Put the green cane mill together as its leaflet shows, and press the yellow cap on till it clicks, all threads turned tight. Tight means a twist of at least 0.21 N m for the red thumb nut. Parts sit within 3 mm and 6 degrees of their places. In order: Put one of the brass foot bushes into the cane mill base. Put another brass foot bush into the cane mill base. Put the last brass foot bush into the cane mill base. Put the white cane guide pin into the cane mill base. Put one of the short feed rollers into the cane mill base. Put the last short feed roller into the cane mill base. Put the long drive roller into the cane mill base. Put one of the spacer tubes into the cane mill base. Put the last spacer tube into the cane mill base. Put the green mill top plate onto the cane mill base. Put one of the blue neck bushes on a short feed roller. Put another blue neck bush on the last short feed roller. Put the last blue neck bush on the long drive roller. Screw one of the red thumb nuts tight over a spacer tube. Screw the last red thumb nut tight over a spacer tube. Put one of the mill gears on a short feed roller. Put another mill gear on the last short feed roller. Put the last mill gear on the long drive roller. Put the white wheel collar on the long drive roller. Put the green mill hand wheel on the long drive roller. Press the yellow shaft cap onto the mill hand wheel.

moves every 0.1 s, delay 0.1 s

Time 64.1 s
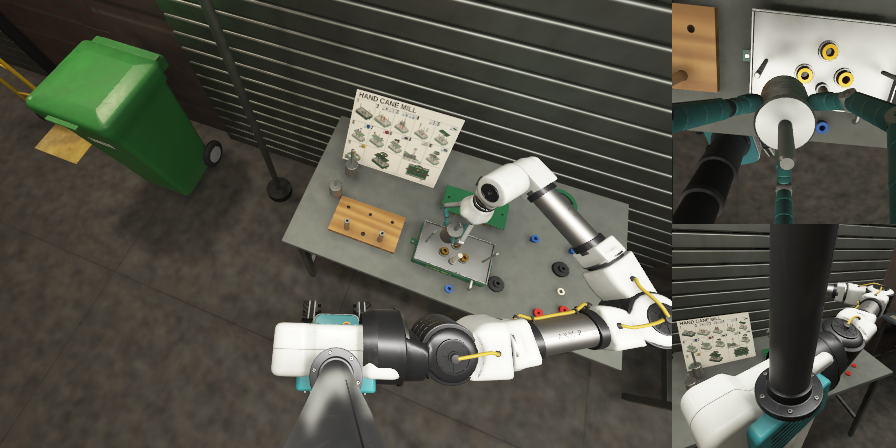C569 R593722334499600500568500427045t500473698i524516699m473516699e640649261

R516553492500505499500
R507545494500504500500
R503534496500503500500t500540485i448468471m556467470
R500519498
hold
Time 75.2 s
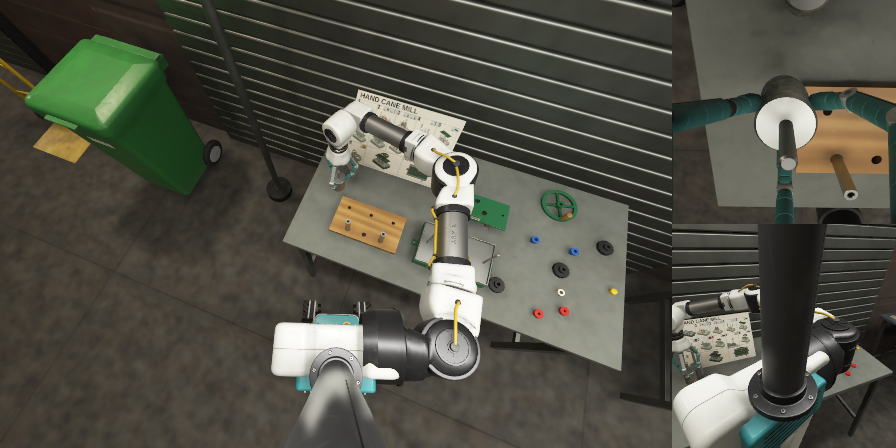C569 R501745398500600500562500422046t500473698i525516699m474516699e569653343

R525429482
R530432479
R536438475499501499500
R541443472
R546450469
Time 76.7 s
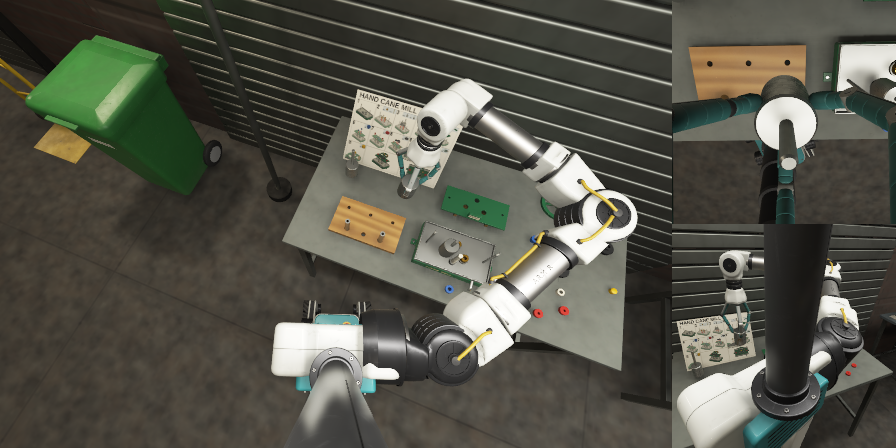C569 R556697363500600501560501420046t500473698i526516699m475517699e623633304

R559498460e535517438
R559502460e531519436
R559505461499501499500
R558510461
R556514462
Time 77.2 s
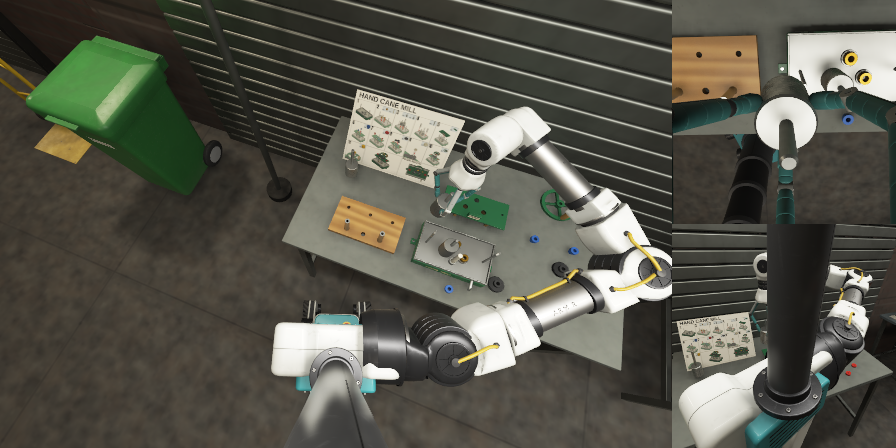C569 R581699347499600500559501419046t500473698i526516699m475517699e636640279

R554521463
R552527465500501499500
R548536468
R543542471t500540484i444467469
R536550475
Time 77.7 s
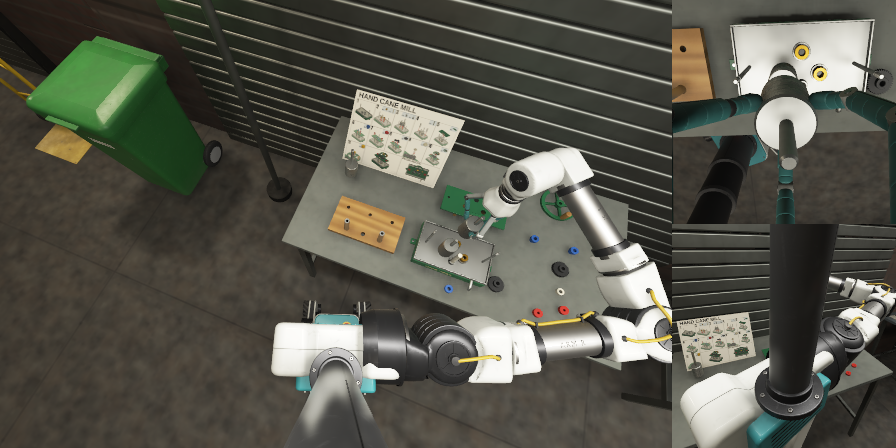C569 R603710333500600500558500419046t500473698i526516699m475517699e641650254

R529555479e497516463
R521558484500501499500e498512474
R513556489
R507547493
R503536495
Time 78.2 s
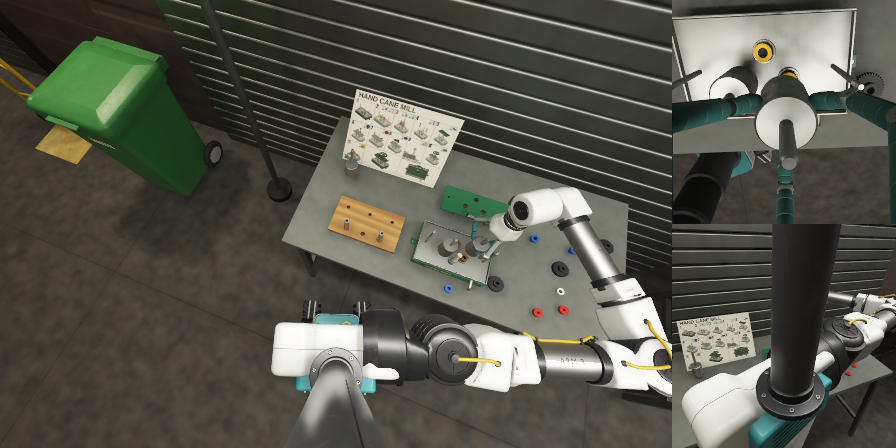C569 R615734326500600500557500418046t500473698i526516699m474517699e640655241

R500520497
hold
hold
hold
hold
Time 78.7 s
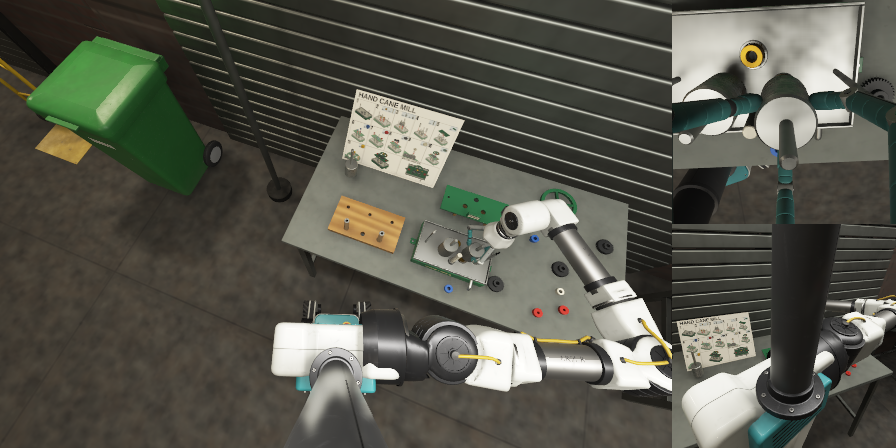C569 R616745325501600500557500418046t500473698i525516699m474516699e640655241

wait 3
R497494499
hold
hold
R498494499
hold
hold
R498499499
R498504499499501500500
R497508499t500540485m556469470
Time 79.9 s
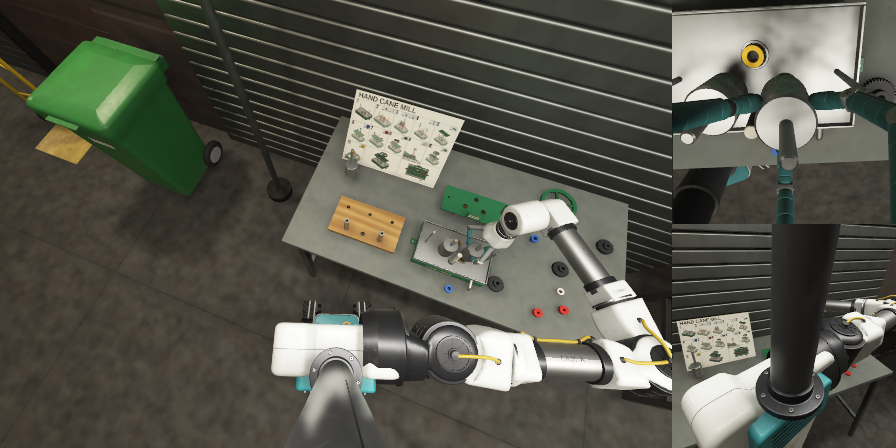C569 R616745325501600500557500418046t500473698i525516699m474516699e640655241

R498509500499501500500
R498509500
R498509499
R498508499
R498505499i444468470m555468470
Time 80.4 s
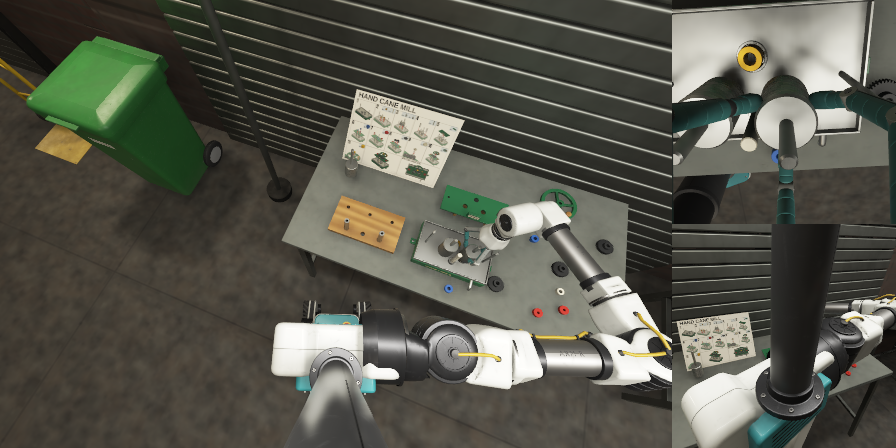C569 R616751325500600499556499417046t500473698i526516699m475517699e640654244

R498501499500500500500
hold
hold
R498499499t500530490i456475480m543475480
Rt500510498i484491496m516491496
Rt500499500i501500500m499500500
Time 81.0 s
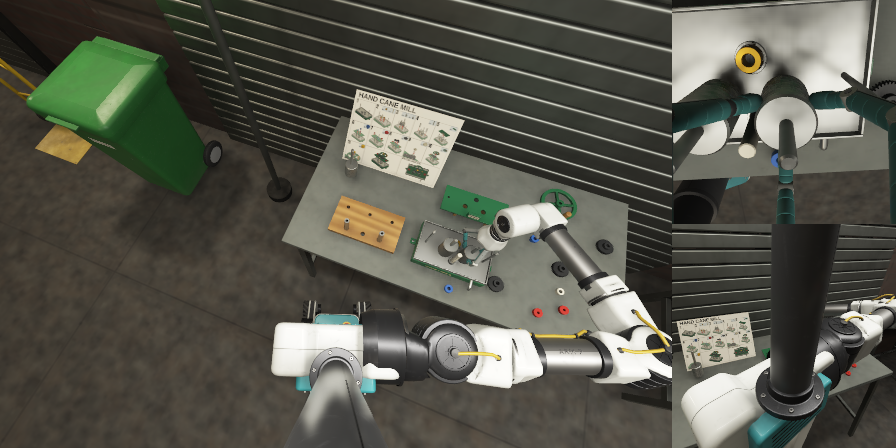C569 R616753325500600499556499417046t500473698i526516699m475517699e640654245

Rt500499500i501500500m499501500
Rt500498500i501501500m499501500
Rt500498500i501501500m499501500
Rt500494500i504502500m496502500
Rt500493501i506503500m494502500
Rt500494501i505502500m495501500
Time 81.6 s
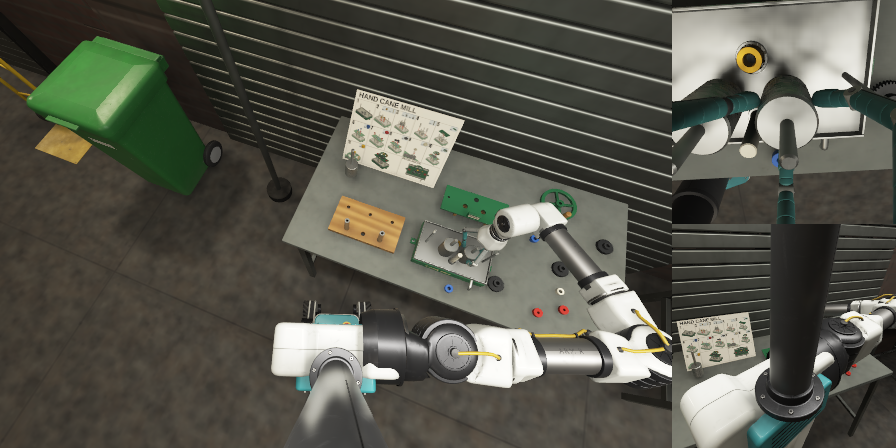C569 R616753325500600499556499417054t500468698i530518700m472519700e641654245

Ri502500500
R499497499t500497500i501500500m497500500
R499488499t500496500i502501500m497501500
R498476500
R494461502
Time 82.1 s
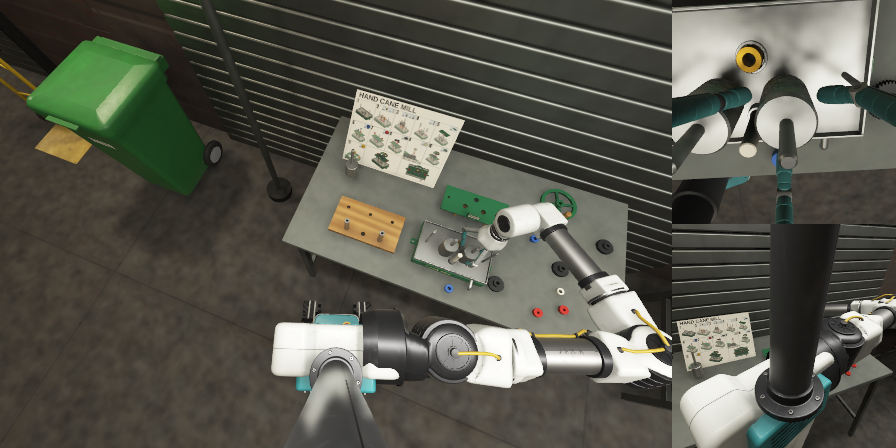C569 R616753325500600498556499417067t500460699i535520700m465520699e641654245

R490449507
R482443515
R473443523
R463450532
R456458538
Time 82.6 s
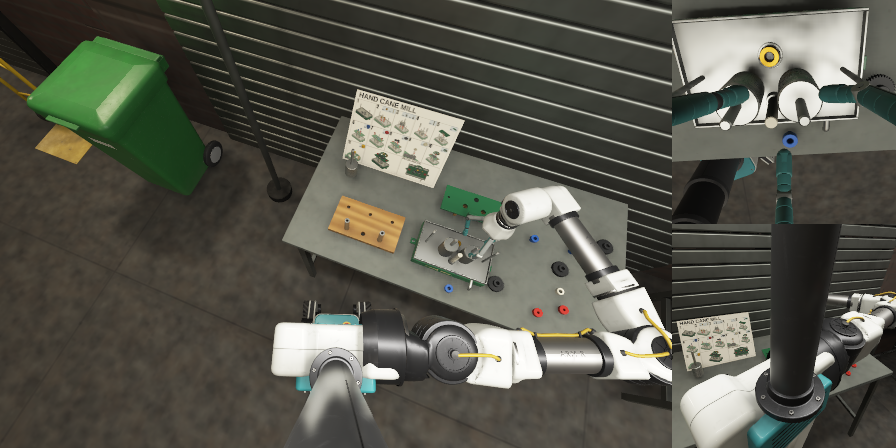C569 R612734330500600499556499417070t500459699i536521700m464521699e641653248

R452468543
R449476546e489480564
R447484547
R446489548501500500500
R446494547
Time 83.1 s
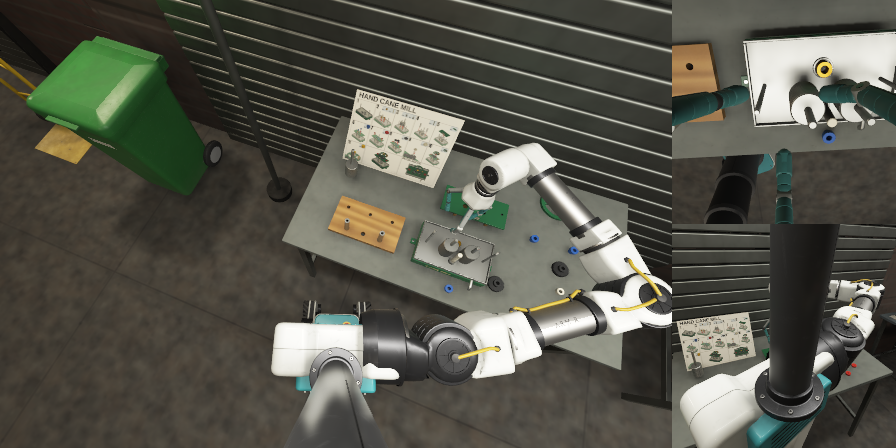C569 R593721347500600498557498418070t500459699i536521700m464521699e638646273

R446497548
R446500548
R446503548
R445504548e462495557
R445506548e459497554
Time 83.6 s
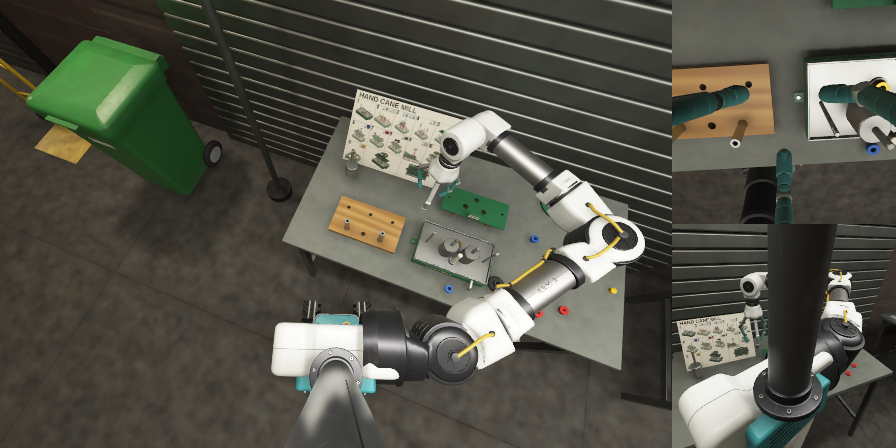C569 R572721368501600498556498417070t500459699i536521700m464521699e627641300

R446506548e456498551
R446507548
R446507547
R446507548502500500500
R446506548
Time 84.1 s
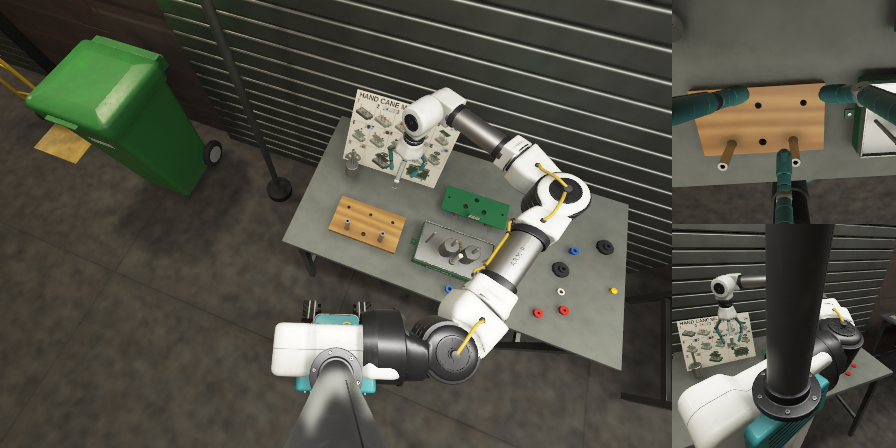C569 R551724388500600498556498417070t500459699i536521700m464521699e608640322

R446507548
R446506547
R446507547
R448509545
R453512542
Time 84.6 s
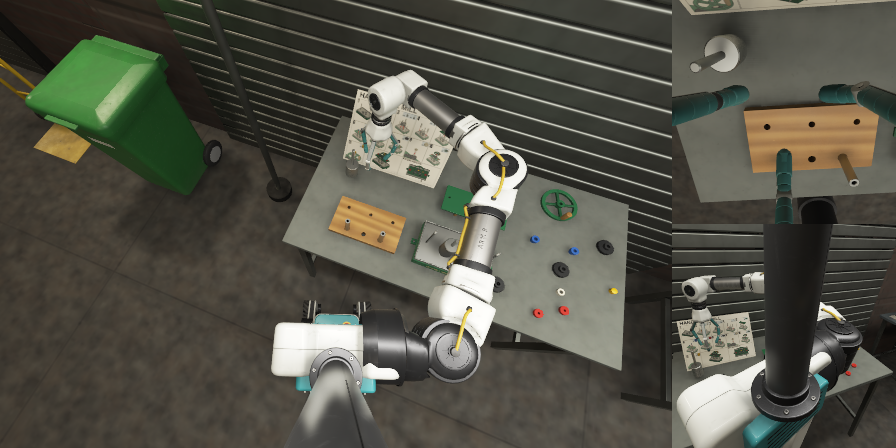C569 R530727408500600499556499417070t500459699i536521700m464521699e583644338

R463516532
R475518521
R487514511
R495507504
hold
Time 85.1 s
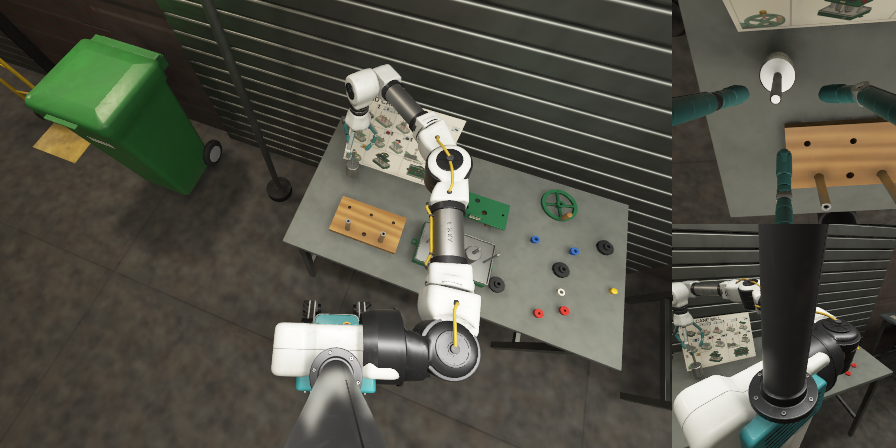C569 R517733421500600499556499417070t500459699i536521700m464521699e562650345

hold
hold
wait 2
R499500498
R500500498
hold
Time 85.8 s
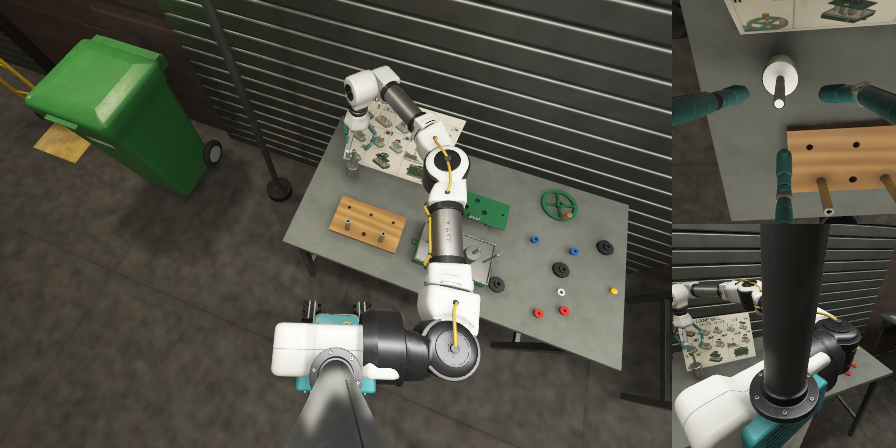C569 R517734422500600500556500417070t500459699i536521700m464521699e562651345

hold
hold
R498508500
R498518502
R497532503
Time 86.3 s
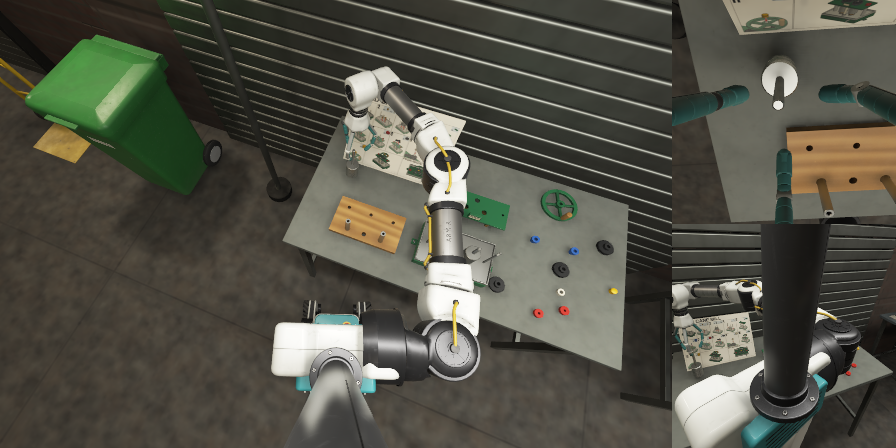C569 R517735422500600500556500417070t500459699i536521700m464521699e562651345

R497541505
R497547504501500500500
R498548503
R498546501
R499542499
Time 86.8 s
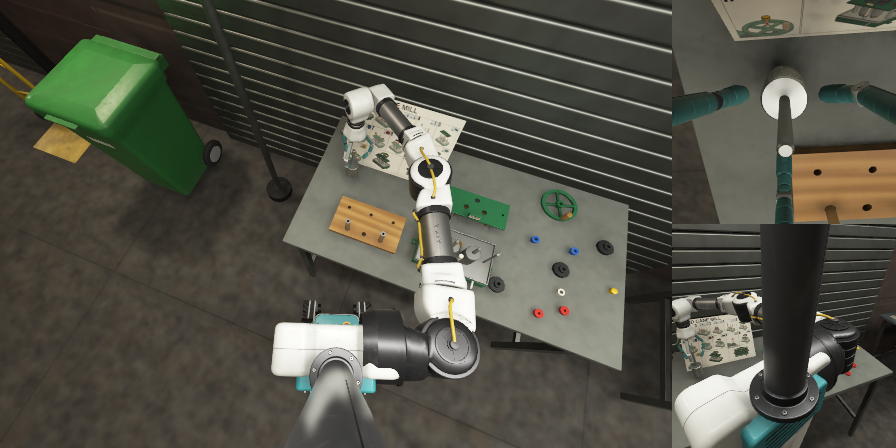C569 R516753424500600500556500417070t500459699i536521700m464521699e556661345

R499534498
R499525498
R499513498
R499506498
hold
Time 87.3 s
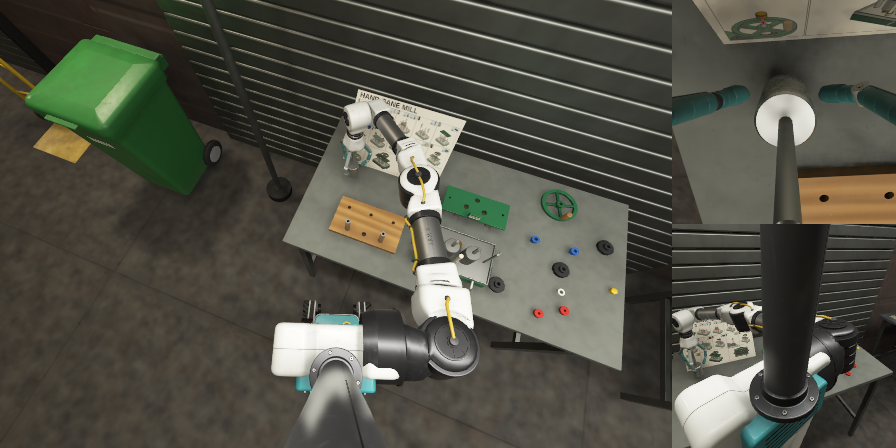C569 R516765424500600500556500417070t500459699i536521700m464521699e551669344

Rt500503500i498498500m502498500
Rt500505500i496497500m504497500
Ri496497500
Rt500505500i495498500m504498500
Rt500505500i495498500m504498500
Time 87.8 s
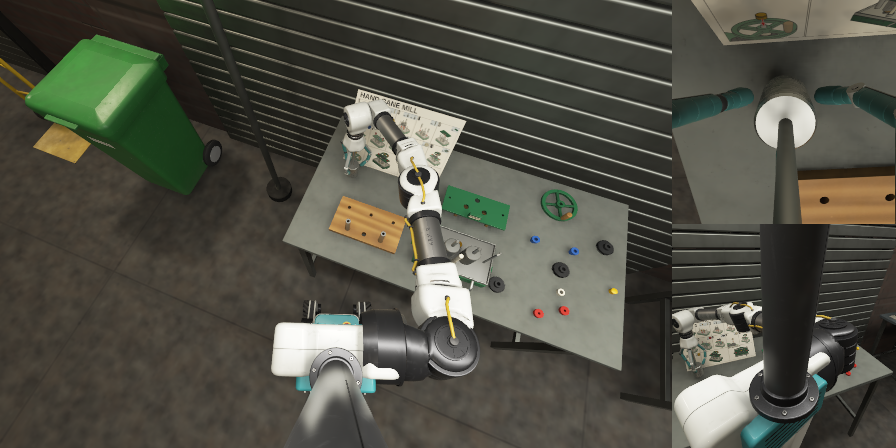C569 R516765424500600500556500417061t500463699i532518700m468518700e551670344

Rt500505500i495498500m504498500
Rt500505500i495497500m504498500
Rt500505500i495497500m505498500
Rt500505500i500499500m501500500
Rt500508498i488493497m511493497
Rt500525492i467481487m533481488
Rt500540484i448470474m551470475
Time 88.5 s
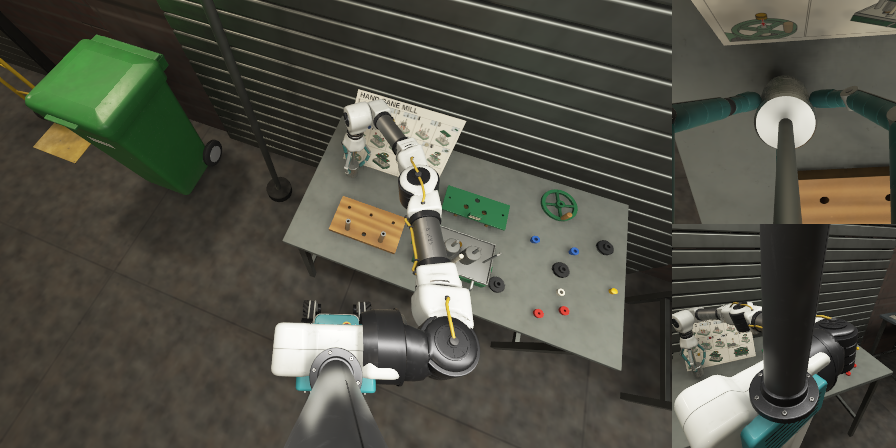C569 R516765424500600500556500417049t500471699i527516700m472516699e551670344

R499498498t500543482i445468470m554468471
Ri445467470m554468471
hold
Rt500540484
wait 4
R499497498
hold
hold
R501487496
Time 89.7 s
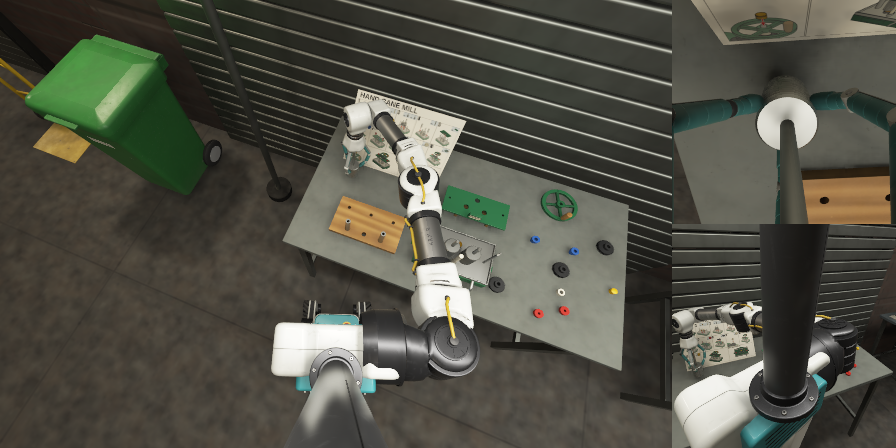C569 R516766424500600500556500417046t500474698i526517699m474516699e551670344

R504478494
R515468485i446465469m555469470
R527462475500499501500
R539459463e574469490
R546463457e576468483
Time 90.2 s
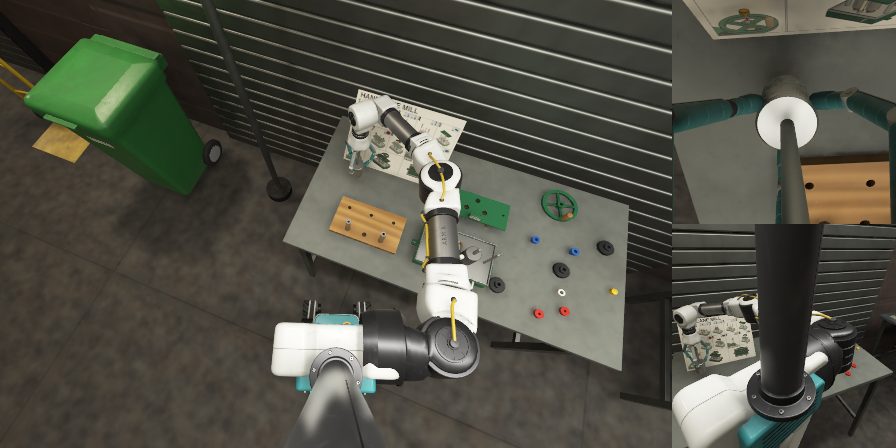C569 R522758418500600501557500418046t500473698i526516699m474516699e563664343

R549466454500499500500
R550470453
R550471453499499500500
R550471454
R550471454
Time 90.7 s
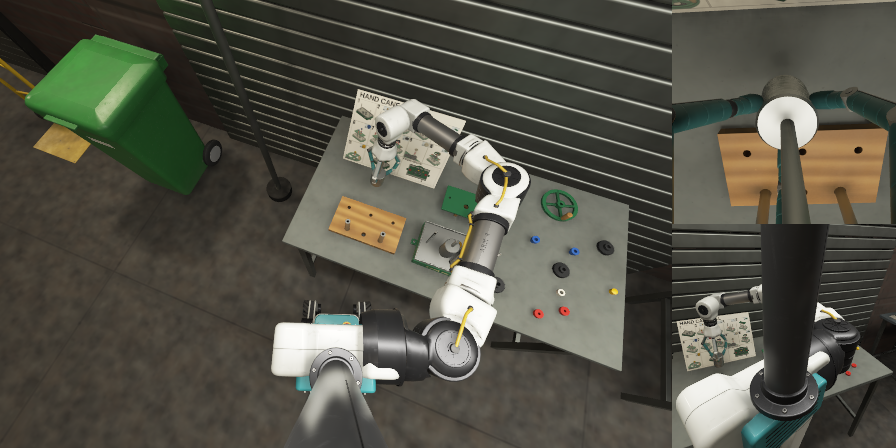C569 R541747401500600501558501419046t500474698i526516699m474517699e593652333

R549471454499499500500
R549472454
R549472454
R550472454499499500500
R550472454
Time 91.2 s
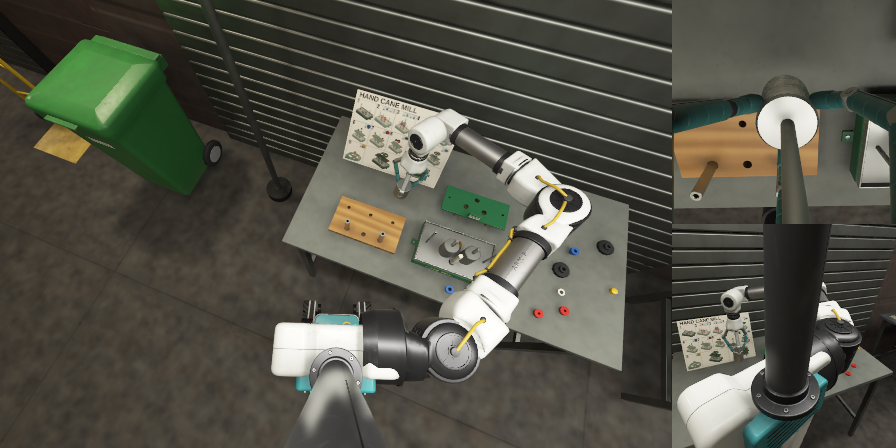C569 R561738383499600501559501419046t500474698i526516699m474517699e615646316

R550472454499498500500i445467469e539493446
R549472454e535495445
R549473454e533497441
R549473454499499499500e530501439
R550475454e526503438
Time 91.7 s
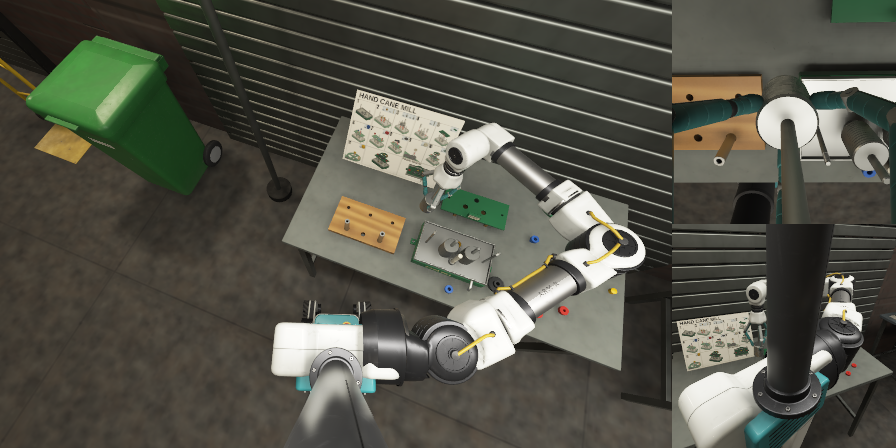C569 R582729364499600501560501420046t500474698i526517699m474517699e631644293

R550477454499499499500
R551483453
R550490454499499500500
R546504457
R538517464
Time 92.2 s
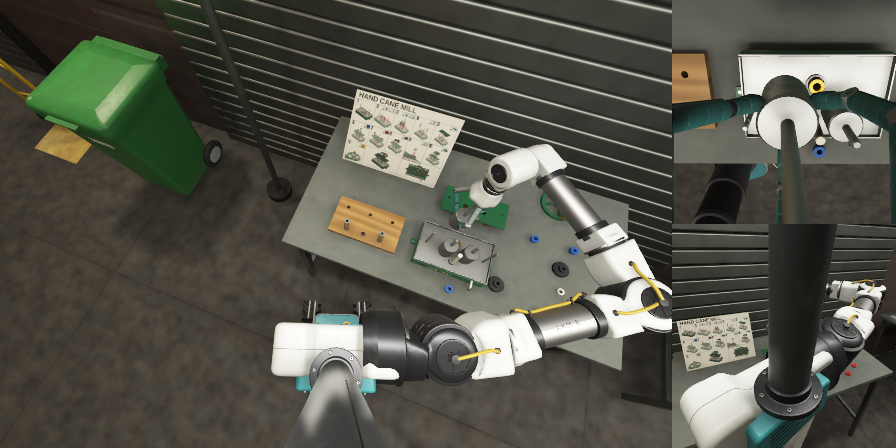C569 R603723346499600501561501421046t500474698i526517699m474517699e639647267

R525526474t500539485i445467469
R513525485500499499500
R504516493
hold
hold
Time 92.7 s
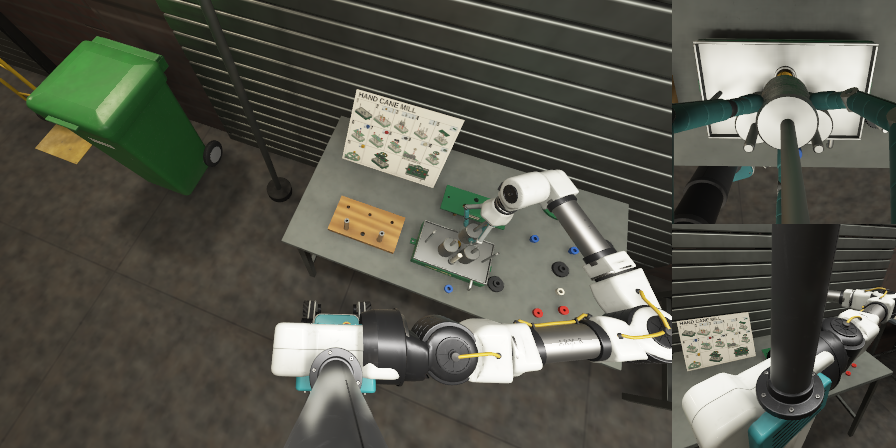C569 R611734338500600500562500422046t500474698i526517699m474516699e640651254

hold
R498495499
hold
R498497499
R498501499
R498507499
R498512499499500499500
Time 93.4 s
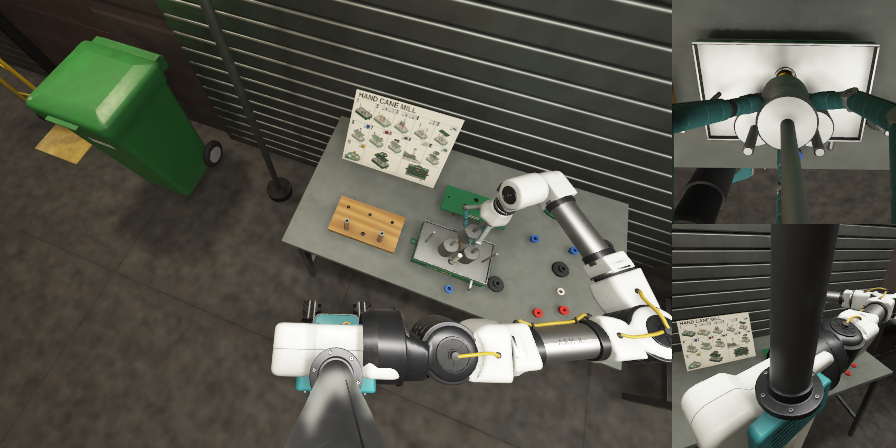C569 R611735338500600500562500422046t500474698i526517699m474516699e640652254

R498517500499500498500
R497520499
R497521500500500498500
R497520499
R497518499
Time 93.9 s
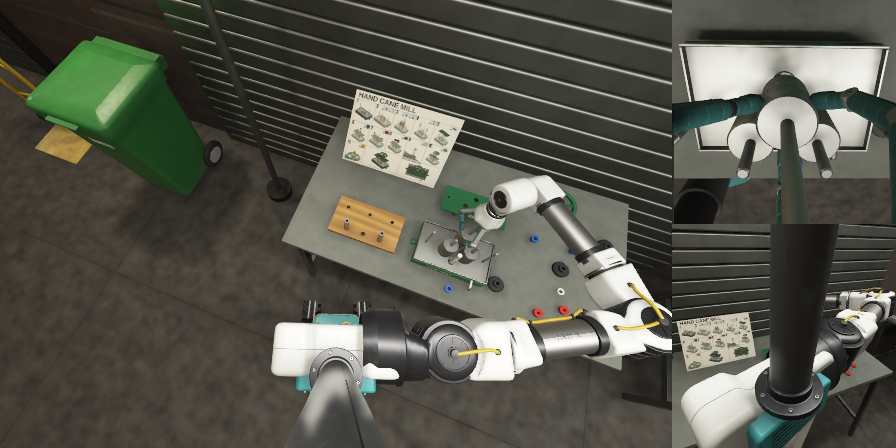C569 R611744338501600499562498422046t500474698i526517699m474516699e640652257

R498516499
R498512499
R498507499
R498503499i444466468
hold
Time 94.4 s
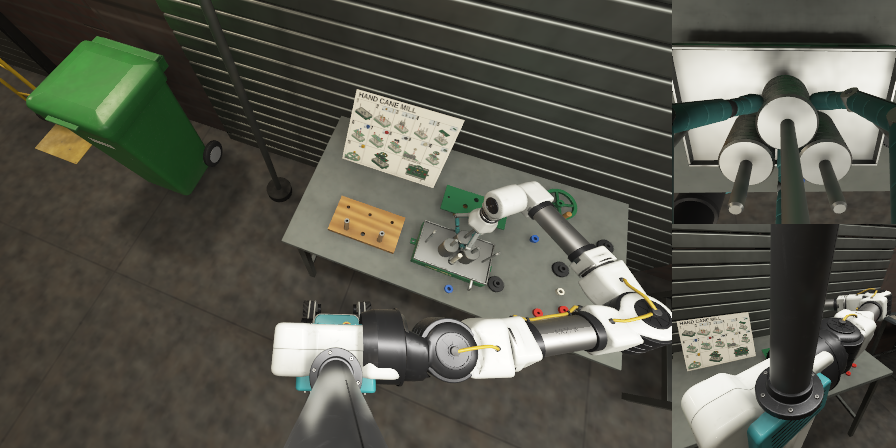C569 R611752339502600499562498422046t500474698i526517699m474516699e640653260

hold
hold
R498500498t500520494i470482489m530483489
Rt500499500i500500501m500500501
Ri501500500m499500500
Rt500499500i501501500m499501500
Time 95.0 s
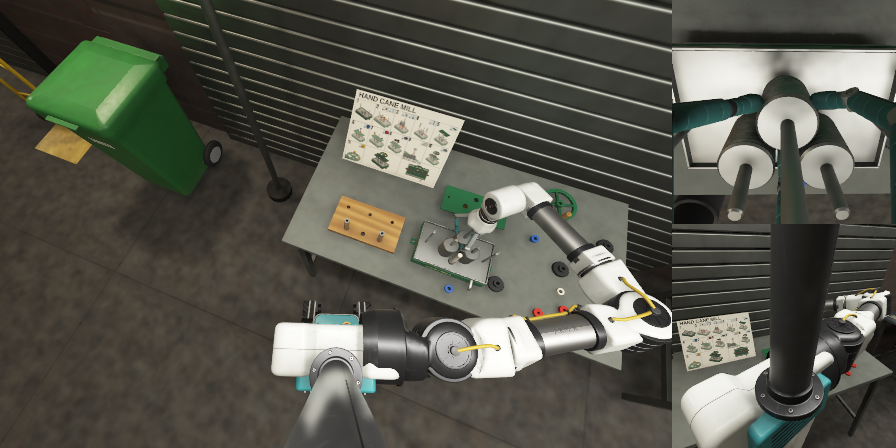C569 R611753339502600499562498422047t500473698i527517700m474517699e640653261

R499500499t500499500i500500499m499500499
Rt500498500i501500500m498501500
Rt500491501i505502500m494502500
Ri506502500
Ri504501500
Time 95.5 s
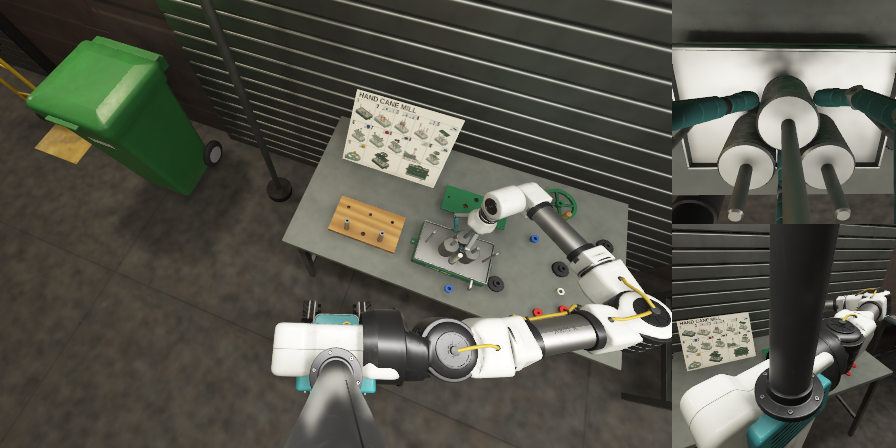C569 R612753339502600499562498422059t500466699i532519700m469519699e641653261

Rt500498500
R499493499i499499500
R499483499
R499468499
R499453499
R499441499
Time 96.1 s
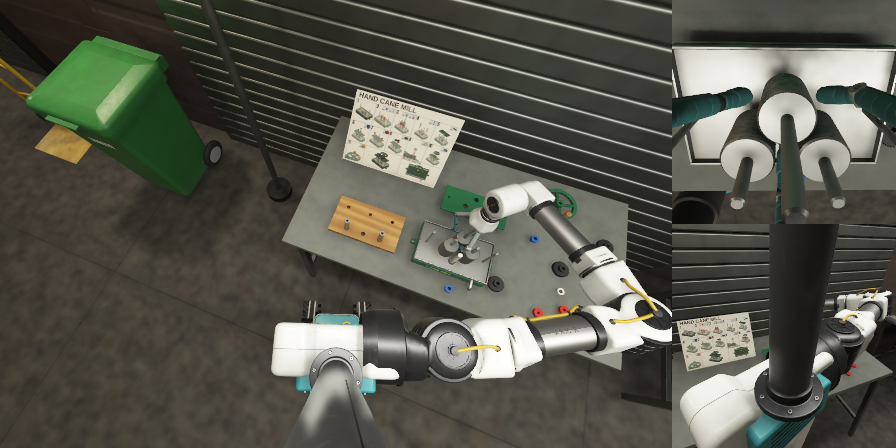C569 R612749339502600499562498422064t500462699i534520700m467520699e641652259

R499432499
R494430499t500505501i495497500m504497501
R487431500t500510501i490494500m509494501
R472448501t500511500i489494500m510494500
R453472503t500511500i490494500m511494500
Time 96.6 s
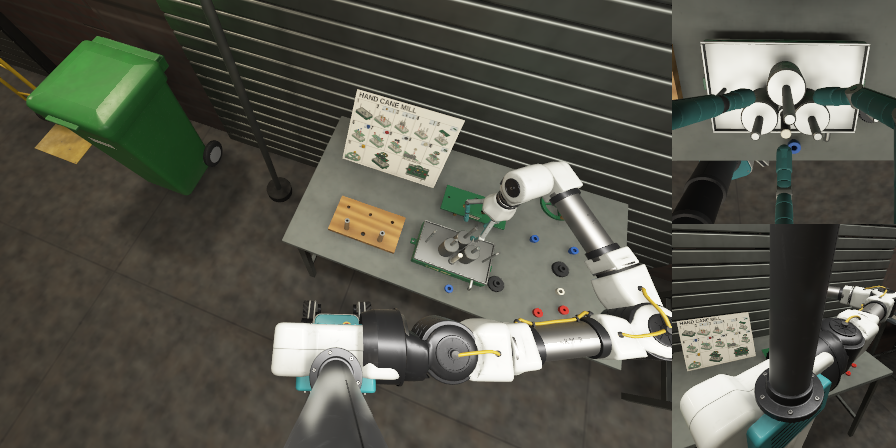C569 R611724339502600500562499422055t500467700i529517700m470517700e641650257

R439496505t500512497i486492496m515492496
R431510506t500501500i498499500m502499500
R429516506t500505499i493496498m507496498e490487543
R429518505500500501500t500497502i504502502m496502502e488485546
R429518505e484486550
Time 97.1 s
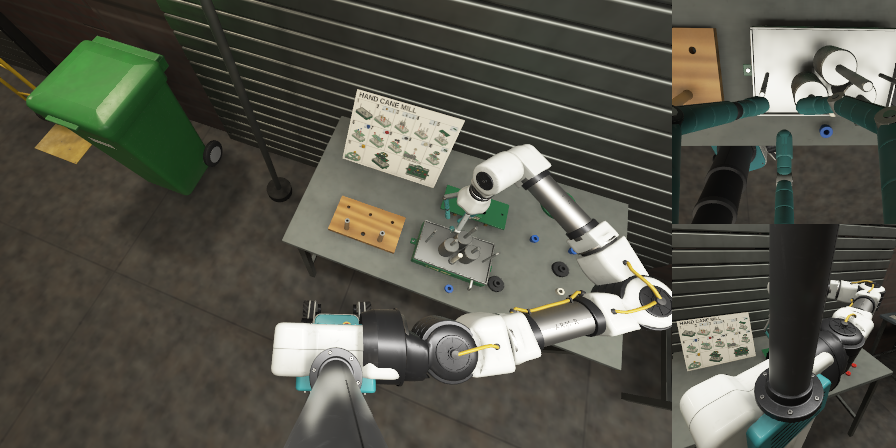C569 R588720342502600499562498422028t500478699i517510699m483510699e639647271

R429518504m496502501e481492552
R429519504e475495556
R429519505501500501500e473497555
R431521505e467500556
R433526505e466505553
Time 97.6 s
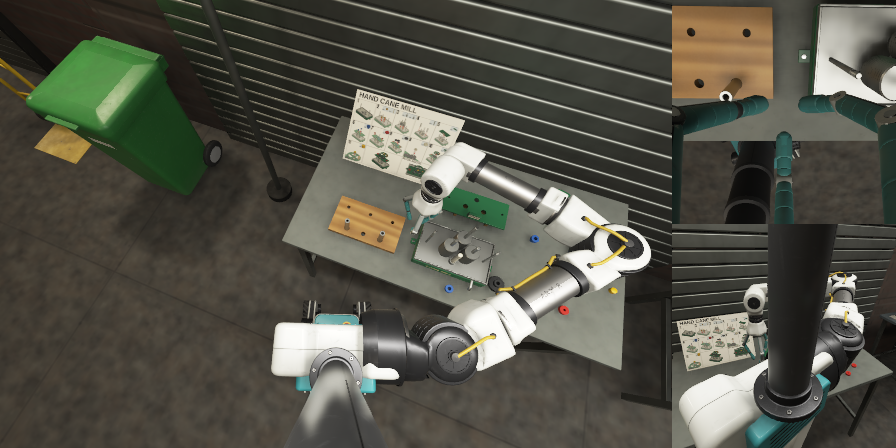C569 R560728344502600499562498422031t500477700i519511700m481511699e630642296

R446536503e469513544
R466547501e480519528
R484550500
R495546498
R499532498
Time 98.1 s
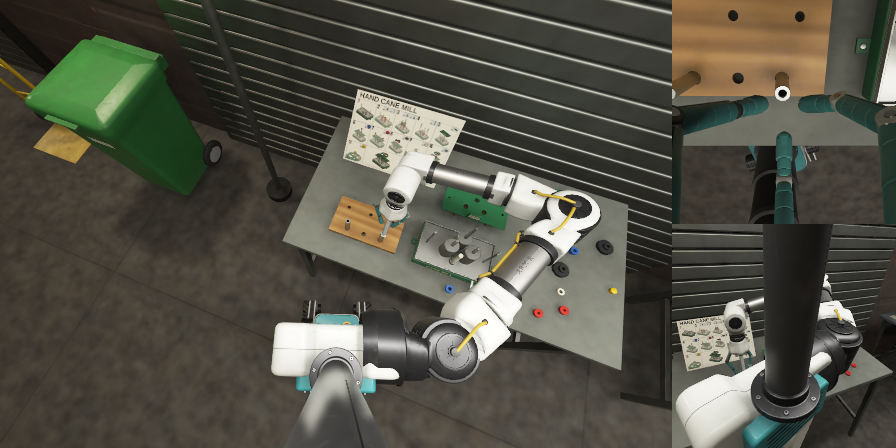C569 R542744346502600499562498422031t500477700i519511700m481511699e619647313

R499518498501500501500
hold
R499501499
hold
hold
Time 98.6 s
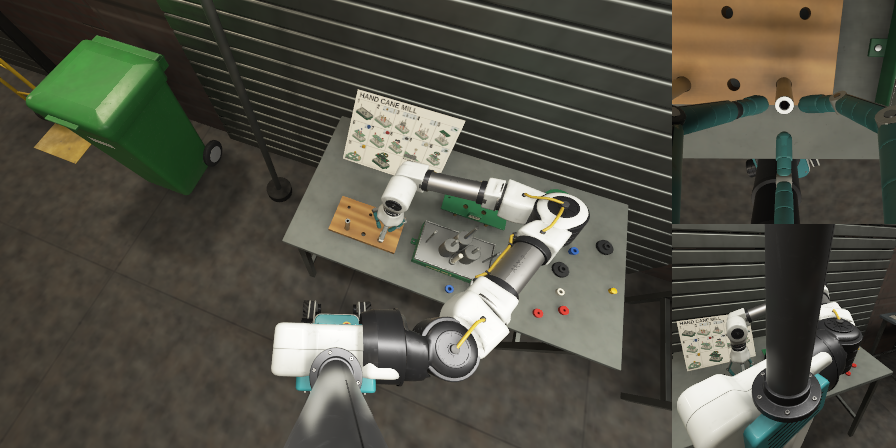C569 R541752346501600500562500422031t500477700i519511700m481511699e618651314

hold
hold
R498500500
hold
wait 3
R500509499
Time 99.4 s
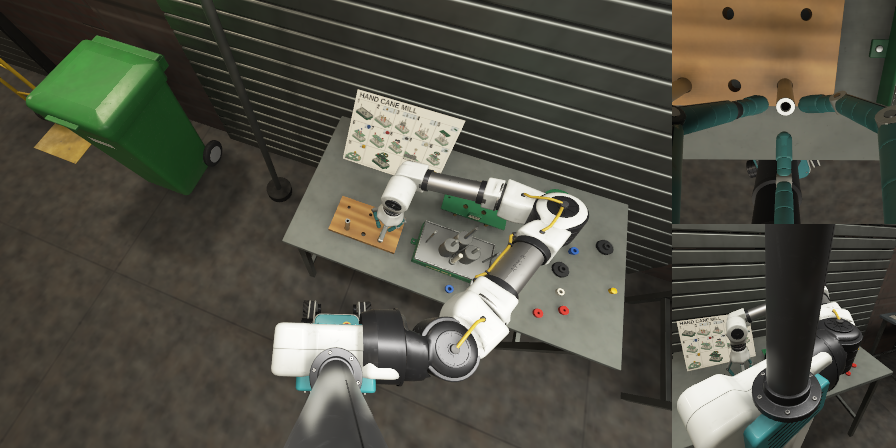C569 R541753347501600500562500422031t500477700i519511700m481511699e618651315

R500519499500500501500
R500525499
R499523499
R499515499500500500500
hold
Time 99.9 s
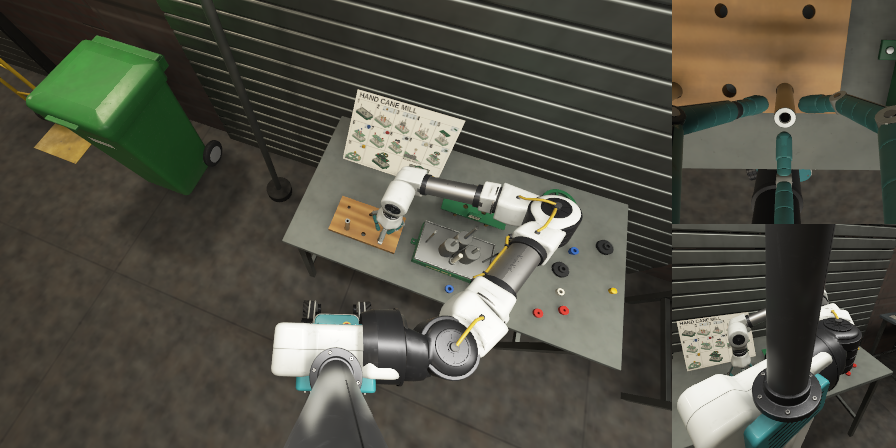C569 R541760346500600500562500422031t500477700i519511700m481511699e617655315

hold
Rt500504500i497499500m502499500
Rt500506500i495498500m504497500
Rt500506500i495497500
Rt500506500i496497500m504498500
